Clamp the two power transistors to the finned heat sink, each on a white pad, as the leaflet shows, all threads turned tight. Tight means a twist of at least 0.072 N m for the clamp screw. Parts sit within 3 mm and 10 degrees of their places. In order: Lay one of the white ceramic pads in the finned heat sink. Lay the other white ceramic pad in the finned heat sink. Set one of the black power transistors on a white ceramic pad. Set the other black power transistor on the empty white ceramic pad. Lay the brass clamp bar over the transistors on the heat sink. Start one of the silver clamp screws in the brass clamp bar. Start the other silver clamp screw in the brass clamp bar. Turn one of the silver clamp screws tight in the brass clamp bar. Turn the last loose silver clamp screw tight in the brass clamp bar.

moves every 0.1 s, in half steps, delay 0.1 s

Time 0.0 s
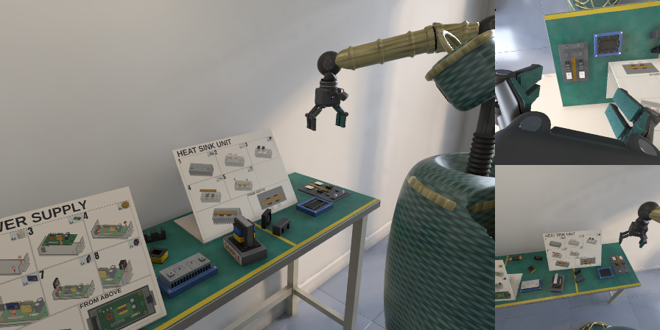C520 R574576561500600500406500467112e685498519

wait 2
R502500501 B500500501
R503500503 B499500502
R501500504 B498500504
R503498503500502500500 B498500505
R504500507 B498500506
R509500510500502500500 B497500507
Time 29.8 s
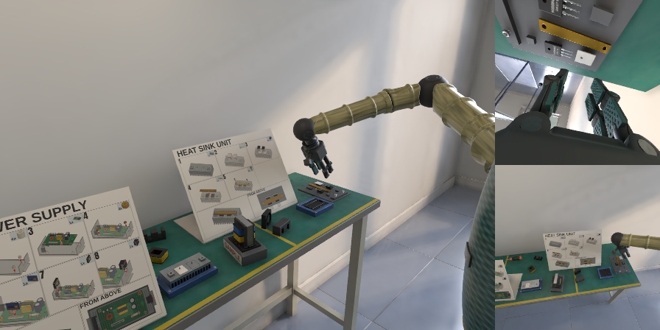C520 R578626581541584536435500576043e670544564

R501518498
R501522498
R500522498
R500518498500498500500
R500514498
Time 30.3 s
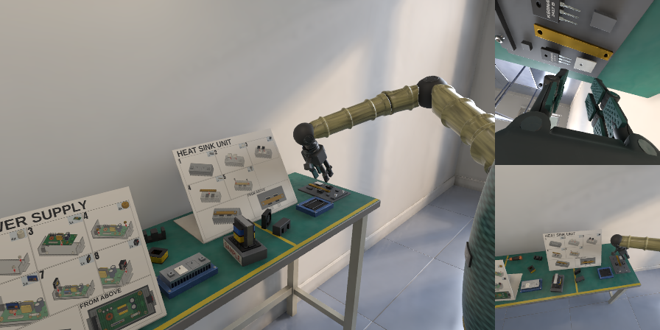C520 R578630581541584535435500576043e668545564

R500508498
R500504498
hold
R500500500500500500479
R500498500
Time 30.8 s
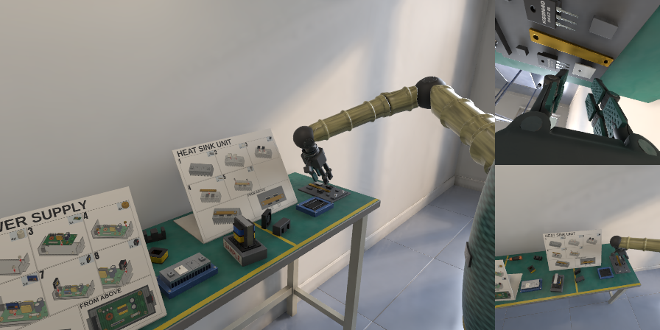C520 R578633581541584536434500575043e668545564

hold
hold
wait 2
R500498498500500500490
R500494498
R500488498
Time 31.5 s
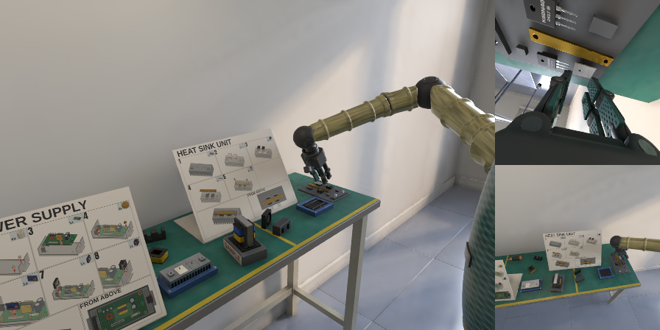C520 R578633581541584536434500575030e668545564

R501480498e506502500
R501474498
R500476500
R498482500
R500490498
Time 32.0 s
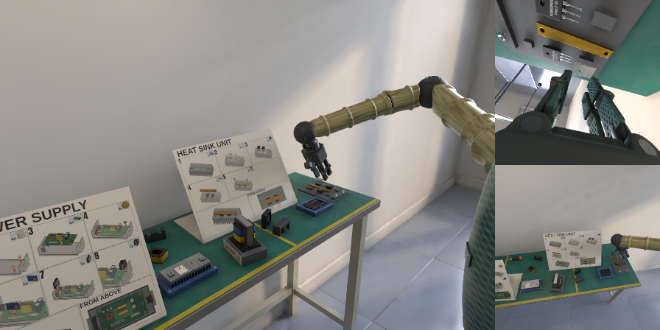C520 R578628581541584536434500575030e669544564

hold
hold
hold
R500486498
R497470495
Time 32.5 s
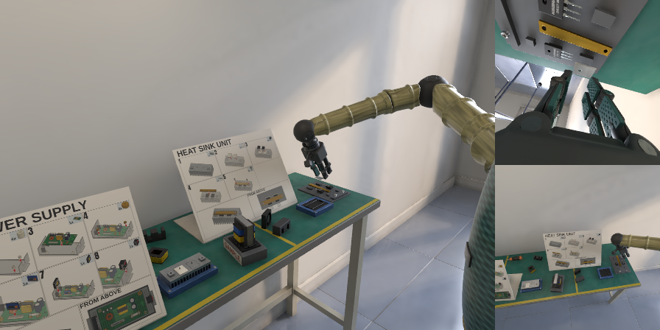C520 R578627581541584536434500575030e670544564

R486450477496494499500
R470438456489486499500e485460489
R453442429481472499500e471448485
R442452410470460497500e465454484
R435462401468452498500e459466486
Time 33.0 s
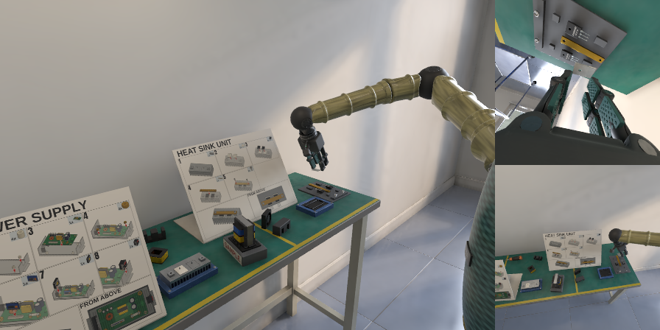C520 R570613569536587533423508563030e667536562

R433468399467450500500e458476488
R433470398469450502500e456480489
R433468398469448502500e456482489
R433468398472448503500e454484489
R433470398472448505500e451486488
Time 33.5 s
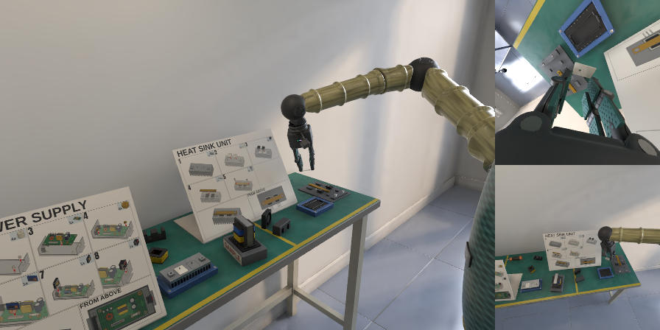C520 R552604542524595521404521517030e655528558

R433470398475446506500e451488488
R433470398477446508500e451490486
R433470398478446510500e448490484
R433472398478446510500e447494485
R431474398480446511500e444496483
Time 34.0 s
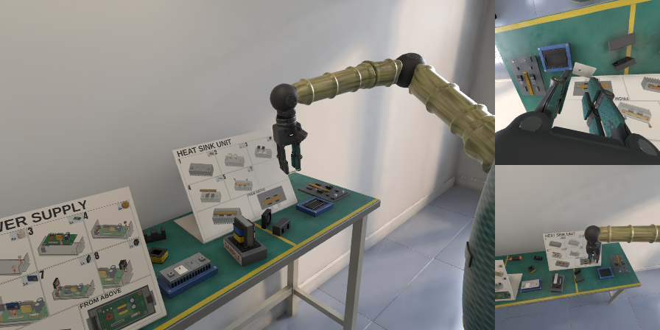C520 R532595512509599508409511459030e638523553

R428476397483444515500e442500482
R428478397486444516500e439502480
R427480399486446516500e439502478
R427484399486446518500e436508477
R425488400488444519500e434514478
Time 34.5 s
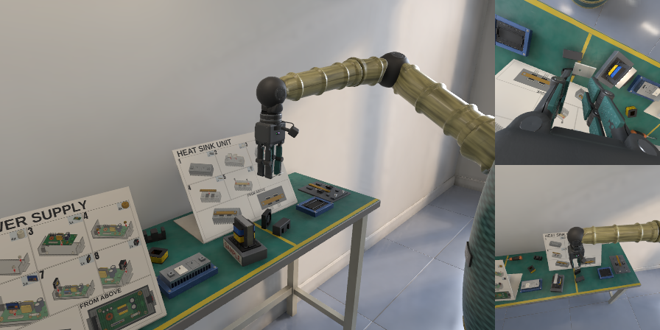C520 R515590487496600497437495422030e624523548

R423494400491444521500e432518476
R423502400493446522500e429522473
R421510400494446524500e429526471
R420518405494446526500e429532471
R418532412497448528500e429542473
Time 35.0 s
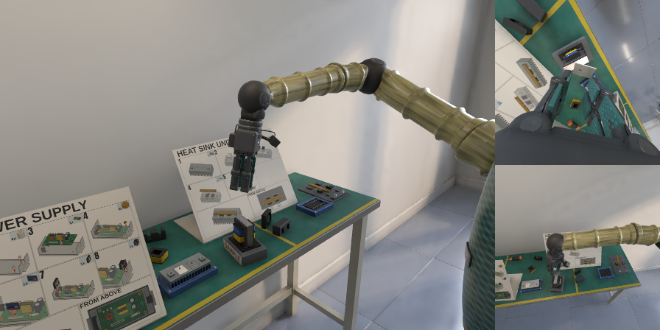C520 R492591457481597483491481402030e600529538

R419544417499448527500e431550472
R419560424499448529500e433560474
R420570430502450531500e438566475
R423578435502450532500e442570476
R427578440505452534500e446572475
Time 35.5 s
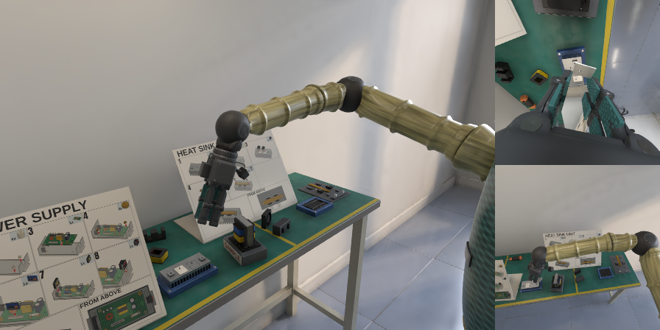C520 R471607437468590471542486411030e582544530

R441570453504460530500e460564481
R458560465504470524500e472552487
R477542483503480518500e487538497
R490528494502488510500e497526503
R496514501501494506500e501512504
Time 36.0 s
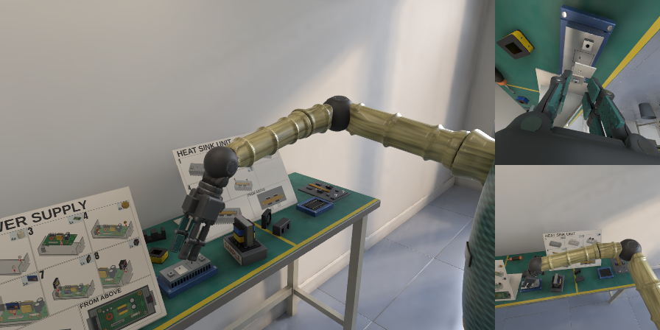C520 R461620429460585465565499424030e575555527

R498508500
hold
hold
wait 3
R500504500
R500508500
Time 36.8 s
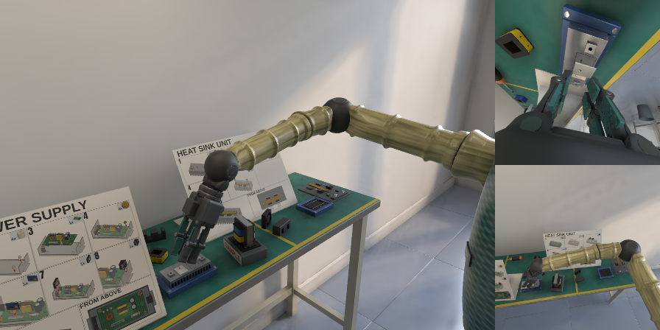C520 R461622429459584464566500425030e575557527

R500510500
R500508502
R500508502
R500508500
R500508498
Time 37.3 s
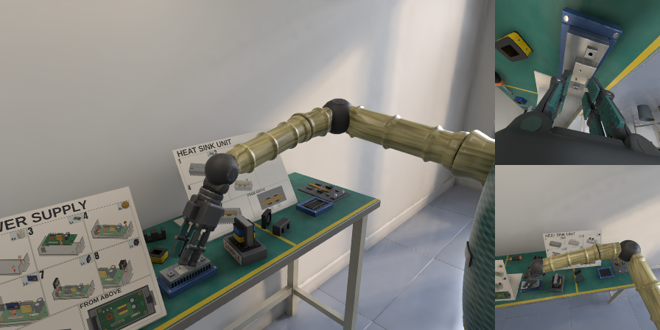C520 R461624429459584464566500425030e575558527

hold
R502504500
hold
R500504500
R500504500
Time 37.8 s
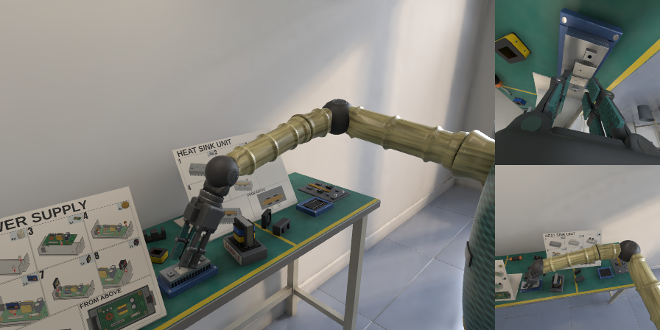C520 R461625429459584464566500425030e575558527

R500506500
R500500500
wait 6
R500498500
R500496500
hold
R500500500
R500502500
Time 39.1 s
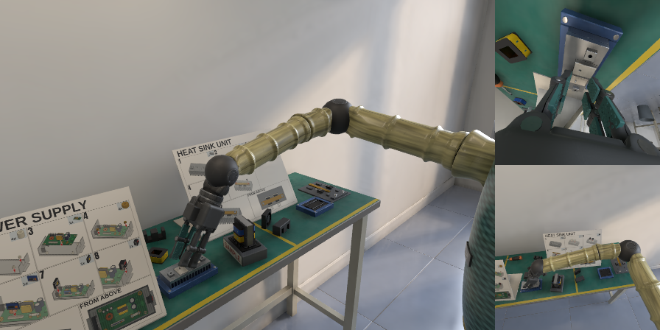C520 R461625429459584464566500425030e575558527

R500504500
hold
R500504498
hold
R500500500
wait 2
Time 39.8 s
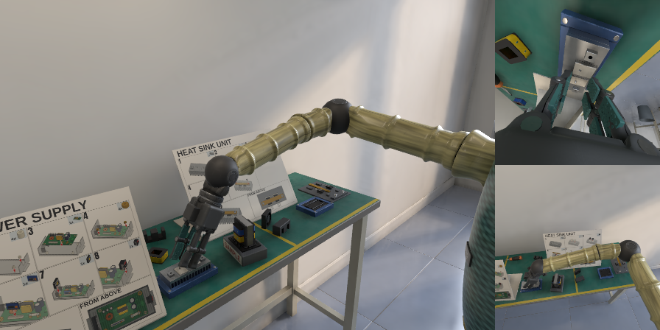C520 R461625429459584464566500425030e575558527

hold
hold
hold
R500500498
R500498498
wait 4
R500502498
hold
R500504500
R500504500
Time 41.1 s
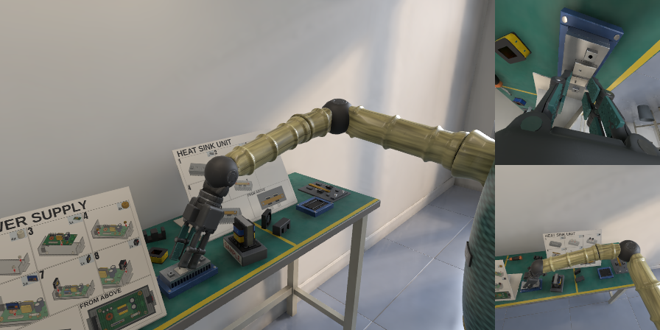C520 R461626429459584464566500425030e575558527

R500500500
hold
hold
hold
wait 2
R500498500500500500510
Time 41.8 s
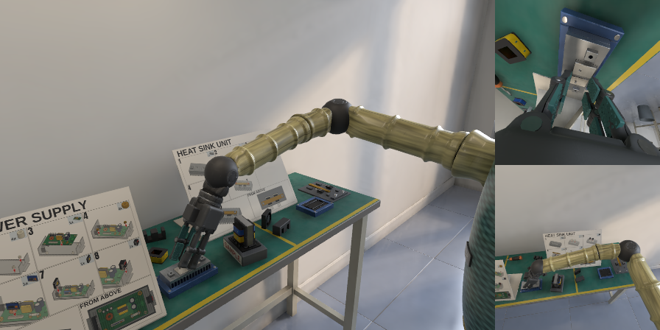C520 R460626429459584464566500425030e575558527

R500498500500500500505
hold
hold
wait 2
R502498500
R502492500
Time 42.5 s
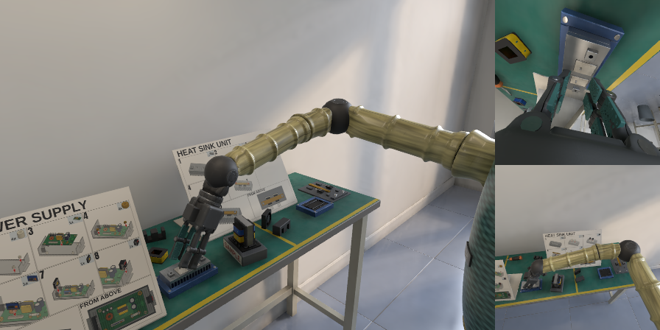C520 R461625429459584464566500425035e575557527

R500486500
R500480500
R502476500500500500497
R514464513502498500500
R531448531504496501500e534478528
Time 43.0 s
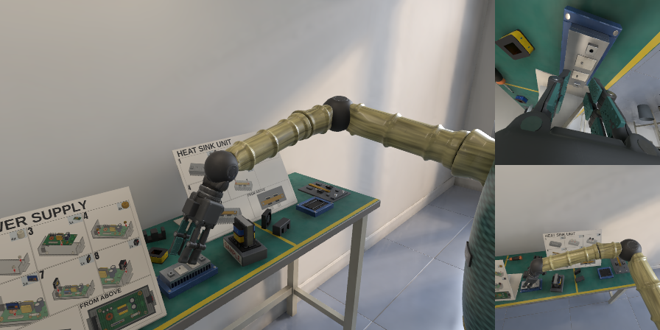C520 R461621429459584464566500425033e575555527

R550438549509488502500e552474542
R564440566515480500500e564470550
R571444575516476500500e571468550
R573446576518476499500e573474550
R576448578518474499500e574480547
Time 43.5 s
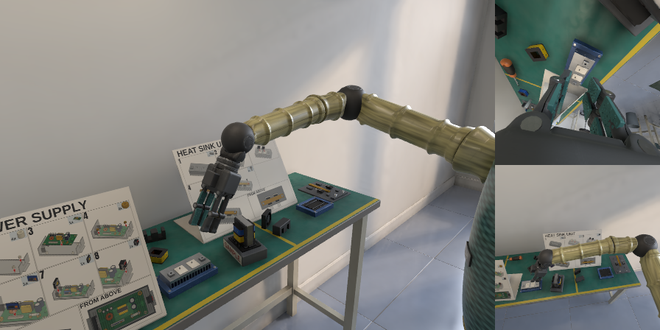C520 R474606444462587467575508434032e590547538

R575450576518474499500e575480543
R576452578516474498500e576482540
R578456579516472498500e578488540
R579464583516472498500e580492537
R581472584516472498500e581496535
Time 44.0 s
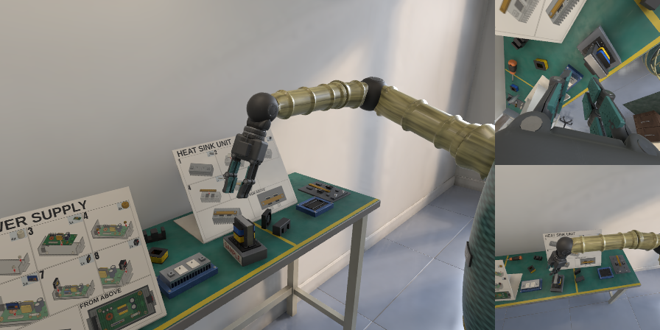C520 R495593465469591473588517456032e611543550

R581480584516472496500e583504534
R583488584516472496500e583510533
R582500586516472496500e584514530
R582506586516472496500e586522530
R582514586515472494500e585524526
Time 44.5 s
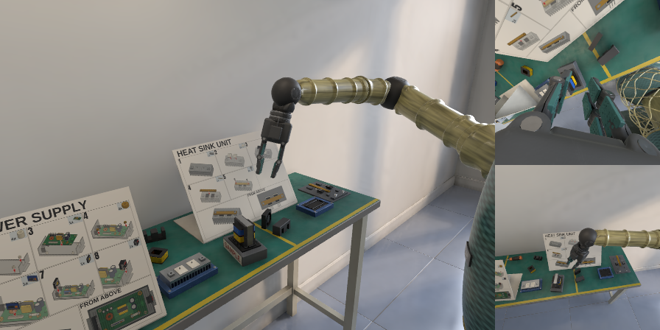C520 R519589490477595480597521486032e640546561

R583520584513472495500e586524521
R581526584513472495500e585530519
R581534583513472495500e584532516
R579540581513472495500e582536512
R579542581513472493500e583536510
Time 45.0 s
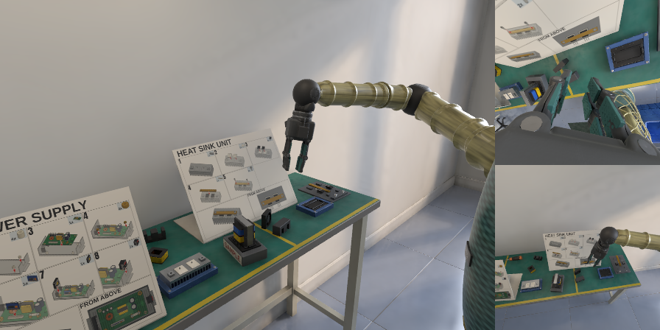C520 R541596513484598486597518513032e663554566

R579544581513470493500e582534506
R577546582513470493500e579536502
R576546580511472493500e578534499
R576546580510472491500e578534497
R575550576510472491500e571536494
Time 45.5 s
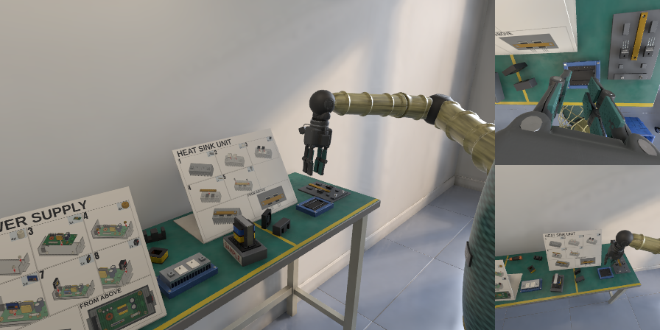C520 R560607533491599493592511538032e681562567

R572558572510472491500
R557564560508474492500
R537562538507478494500
R517550518505484495500
R507534504503490497500
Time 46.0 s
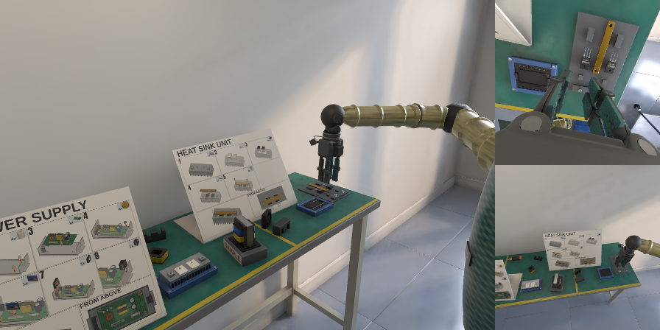C520 R577624550499600499579502561032e697570565

R500516500
R500508498
R500502498502500500500
hold
hold
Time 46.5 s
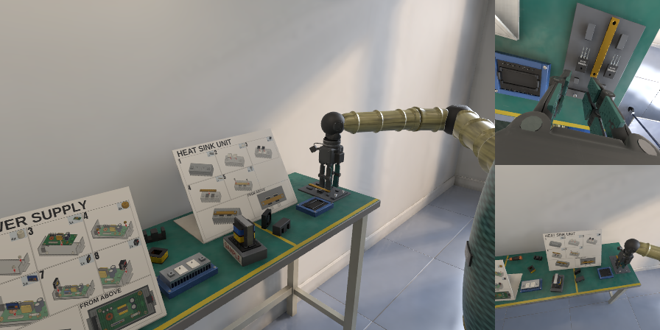C520 R577627551500600500577500563032e697571565

R500500500
R498508500
R498514499500498500500
R500520498
R500522498
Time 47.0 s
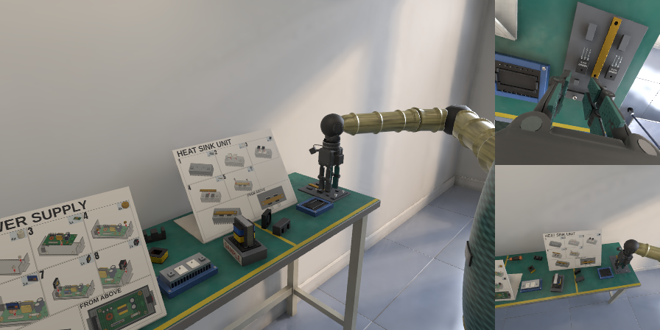C520 R577630551500600500577500564032e697571565

R500520498
R500516498
R500510498
R500506500
hold
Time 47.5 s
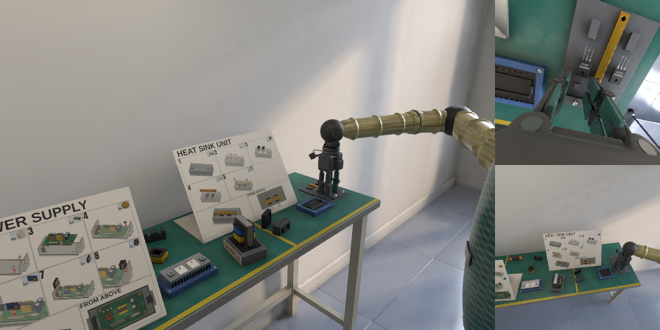C520 R577634551500600500577500564032e697572565

hold
R500498498500500500479
hold
hold
hold
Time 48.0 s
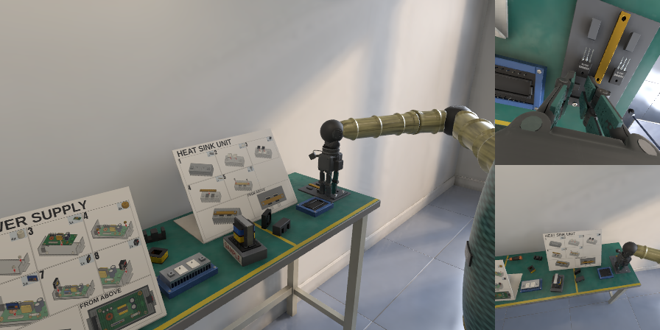C520 R577634551500600500577500564019e697572565

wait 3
R500494498
R500486498
R500478498
R500474500
R500478500
R500484498
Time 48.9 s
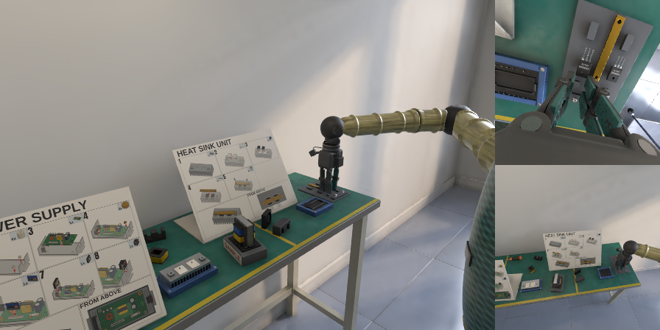C520 R577630551500600500577500564019e697571565

R500490498
hold
hold
hold
R500486498
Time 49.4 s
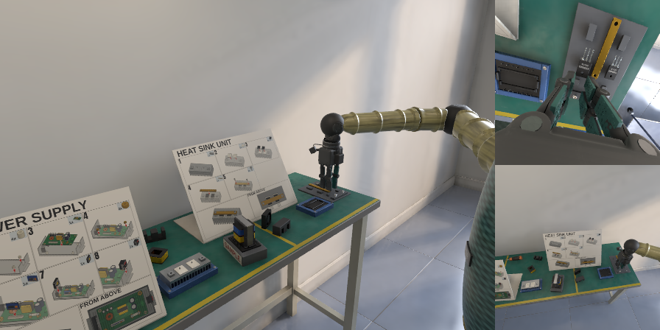C520 R577628551500600500577500564019e697571565

R500470498
R497444495500508500500
R489422488500518498500
R469414469500534498500e456476507
R447420447500550500500
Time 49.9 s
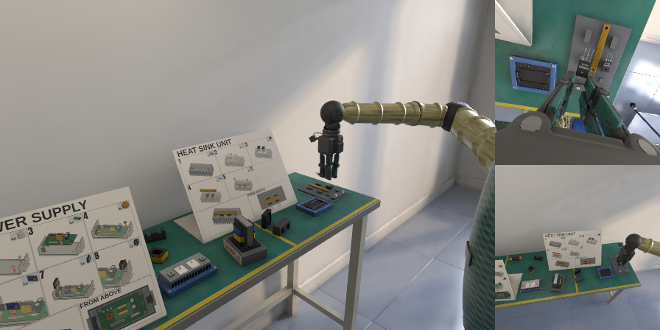C520 R575615549500600500583500556019e695568565

R429444431500558500500
R418464422500558500500
R415480418500558500500
R413484417500558500500e394466498
R412484415499558502500
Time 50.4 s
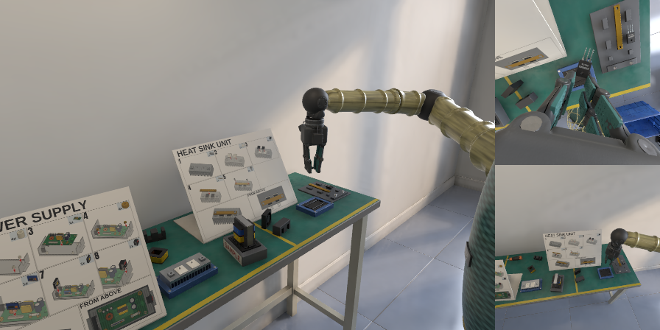C520 R555603530501600500600499506019e672557567

R415486417499558502500
R415484417500558502500e396458479
R413484417500558502500e390464472
R413486417500558502500e393466468
R413488417498558500500e396466463
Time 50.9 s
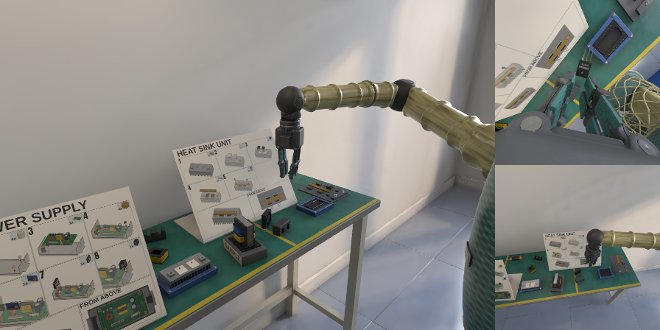C520 R531599507500600501588500453019e642546562

R415488417498558500500e396466456
R413488417500558502500e399468452
R413490417500560502500e399470445
R415492417500558502500e405472442
R413494417500558502500e405474436
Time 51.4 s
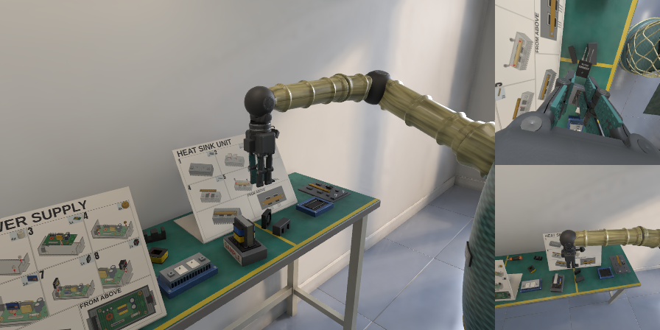C520 R508596485501600500550500414019e613537549

R413496417500558502500e408480433
R413500417499558502500e411482428
R413506419499558502500e415486425
R413512419500558502500e416492420
R415520418500558502500e419498417
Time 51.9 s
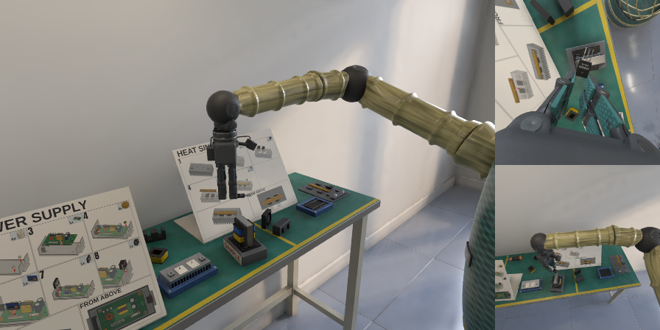C520 R484596462501600500498500400019e587532529

R416532422500558502500e423504416
R421542425500558502500e427512417
R427562434500558502500e433526424
R438578444501558504500e444534436
R461578467501550504500e463532460
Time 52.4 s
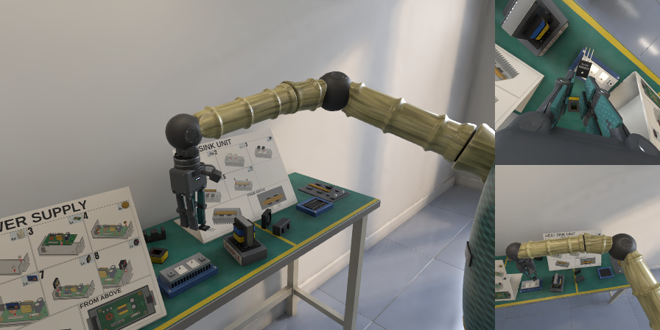C520 R463609442501600500447501416019e566534506

R482570486499538502500e479526483
R496548499499524502500e491518498
R500528502500514502500e497512503
R500514502
R500506500500502500500
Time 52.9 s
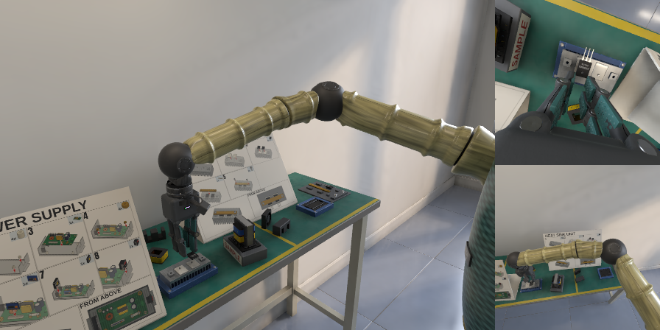C520 R459623438500600500426500433019e560541500

hold
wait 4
R500500502
hold
hold
hold
